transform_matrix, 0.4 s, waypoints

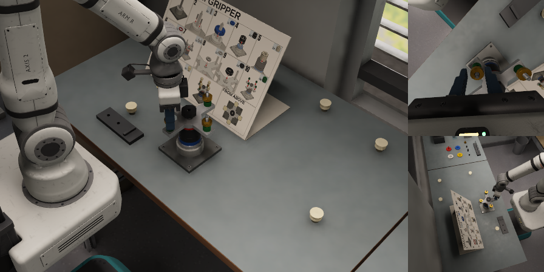R 330 -103 157, -1 0 -100, 63 78 -1, 33. Base. Camera -301 -833 1068, 50 49 -71, 70 -72 0
matrix: -0.775 0.632 -0.012 0.330 0.632 0.775 0.002 -0.103 0.010 -0.006 -1.000 0.157; gripper: 0.033
base: 0.000 0.000 0.000

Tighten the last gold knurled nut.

matrix: -0.776 0.631 -0.006 0.330 0.631 0.776 0.008 -0.103 0.009 0.002 -1.000 0.157; gripper: 0.012
